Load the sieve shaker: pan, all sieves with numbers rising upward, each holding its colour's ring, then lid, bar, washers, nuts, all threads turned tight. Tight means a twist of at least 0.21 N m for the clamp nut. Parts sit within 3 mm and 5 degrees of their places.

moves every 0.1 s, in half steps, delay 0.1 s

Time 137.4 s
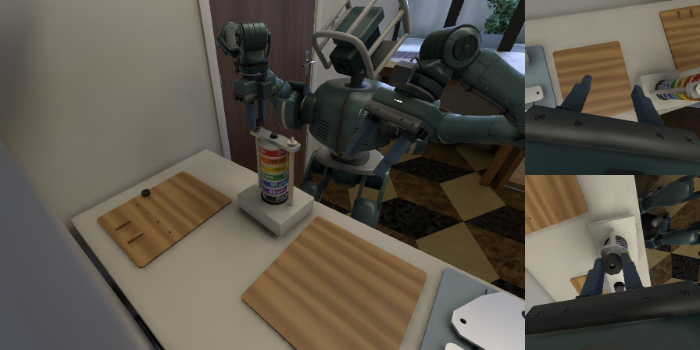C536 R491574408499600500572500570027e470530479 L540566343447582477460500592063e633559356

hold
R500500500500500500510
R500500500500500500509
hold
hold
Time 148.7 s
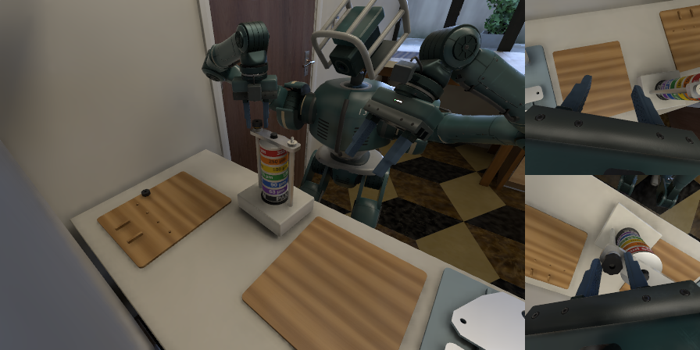C536 R491574408500600501600501498032e457546469 L540566343447582477460500592063e634559356

hold
hold
hold
R500500500500522500500
R500500500500564500500
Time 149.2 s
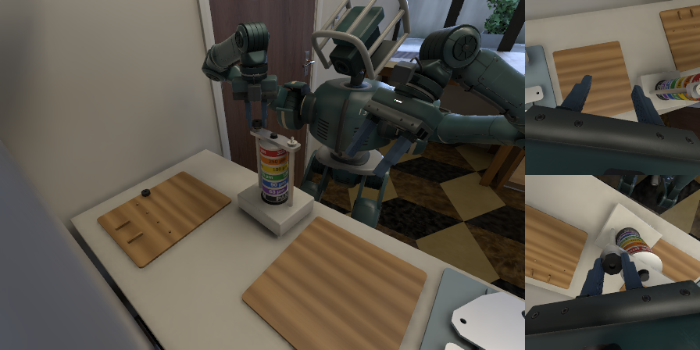C536 R491574408499600501600501498027e457546469 L540566343447582477460500592063e634559356

R500500500500594500500e511480517
R500500500500604500500
R502500501500606500500
R502500501499606502500e515476516
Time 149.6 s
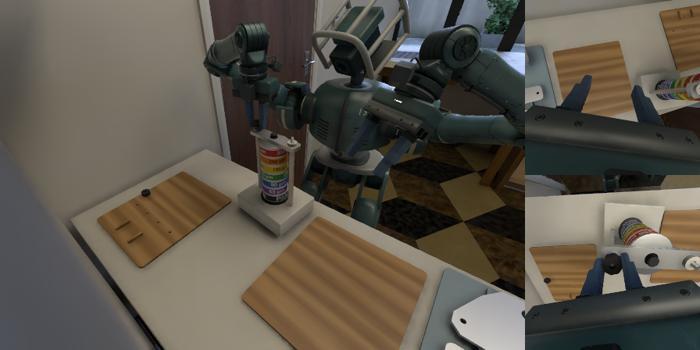C536 R491574408500600501581501441027e459543472 L540566343447582477460500592063e634559356

R502500501499604502500
R502500501500604500500e520474516
R503500499500604500500
R503500499500604500500
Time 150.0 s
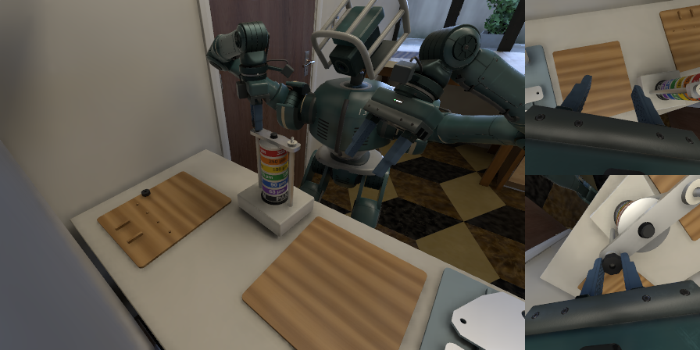C536 R491574408500600501515501401027e462538475 L540566343447582477460500592063e633559356

R503500499500604500500e523474513
R503500499500604500500
R503500499500604500500e512488507
R503500499500606500500e504496501
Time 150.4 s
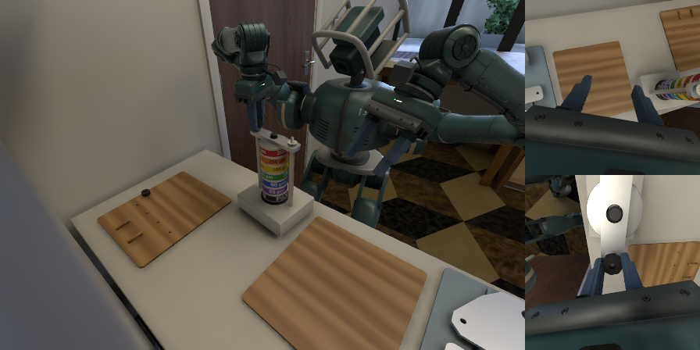C536 R491574408500600500441500419027e467533478 L540566343447582477460500592063e633559356

R503500499500604500500e503498499
R501500498500604500500e499502497
R501500498500606500500e499502497
R501500498500606500500e503498499
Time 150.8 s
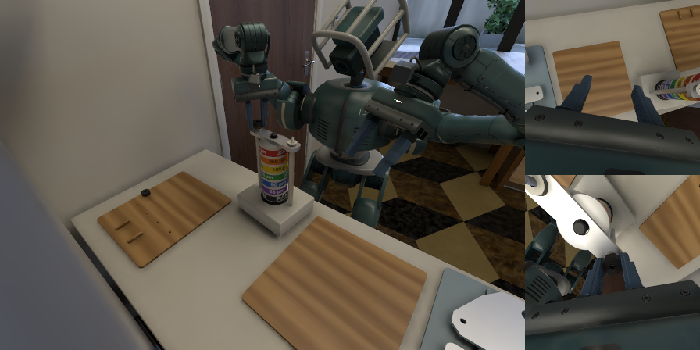C536 R491574408500600500401500484027e467532478 L540566343447582477460500592063e633559356

R501500498500604500500e501498498
R501500498500604500500e497502497
R501500498500604500500e499500497
R501500498500604500500e499502497
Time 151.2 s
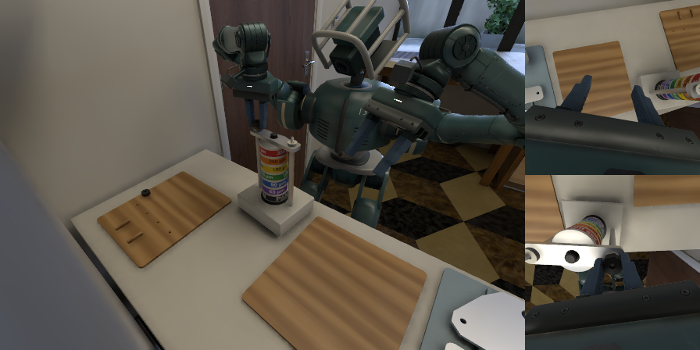C536 R491574408499600500419499559027e467532478 L540565344447582477460500592063e634559356

R501500498500606500500
R501500498500606500500e503498499
R501500498500606500500e493506495
R500500500500604500500
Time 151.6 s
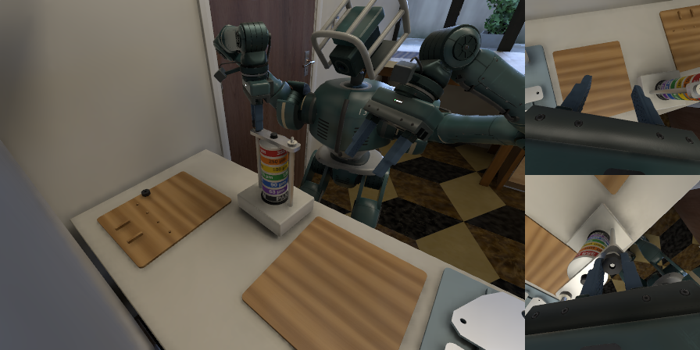C536 R491574408499600500485500599027e468532478 L540566343447582477460500592063e634559356

R500500500500604500500e500500500
R500500500500604500500
R500500500500582500500
R500500500500540500500
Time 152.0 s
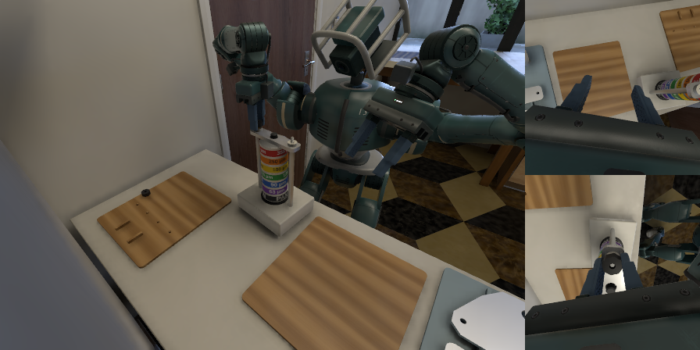C536 R491574408499600500559500581027e468531478 L540566343447582477460500592063e634559356

hold
hold
R500500500500500500510
R500500500500500500509
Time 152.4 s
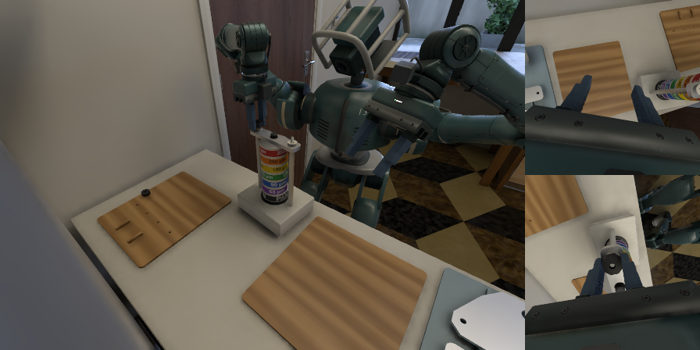C536 R491574408499600501572500569027e469530479 L540566343447582477460500592063e634559356

hold
hold
R500500500500492500500
R500500500500456500500
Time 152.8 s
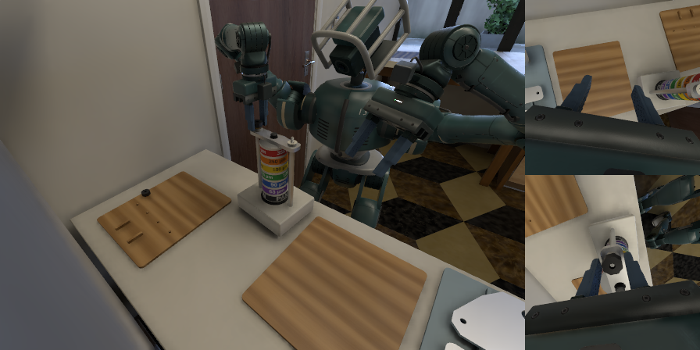C536 R491574408499600501572500569036e469530479 L540566343447582477460500592063e634559356

R500500500500418500500
R500500500500398500500
R500500500500396500500
R500500500500396500500
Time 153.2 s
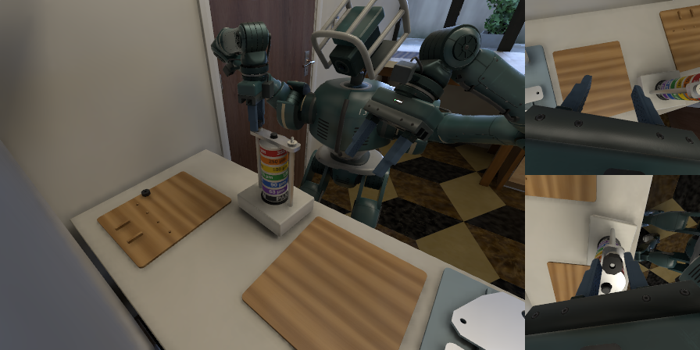C536 R491574408499600500529500596036e465534477 L540566343447582477460500592063e634559356

R500500500500396500500e485520488
R500500500500396500500
R500500500500396500500
R498500499500396500500
